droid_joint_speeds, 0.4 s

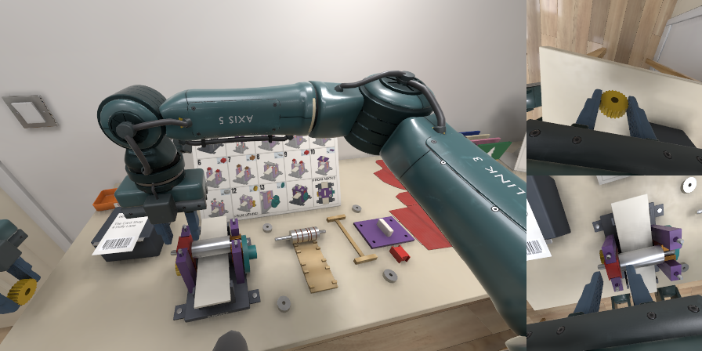R joints 107 -1 -89 90 -73 90 89, 357 100 1024, 0 1 -100, 5 -100 -1, 36. L joints 130 89 -125 124 93 -93 -52, 333 384 951, 1 0 -100, 100 5 1, 37. Torso joints 360. Base. Head -8 35. Camera 117 -12 1305, 81 -11 -57, -14 -99 0

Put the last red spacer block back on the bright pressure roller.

[0.04, 0.72, 0.07, 0.66, 0.07, 0.08, -0.04, 0.68, 0.00, 0.00, 0.00, 0.00, 0.00, 0.00, 0.00, 1.00, 0.000, 0.000, 0.000, 0.000, 0.00, 0.00]
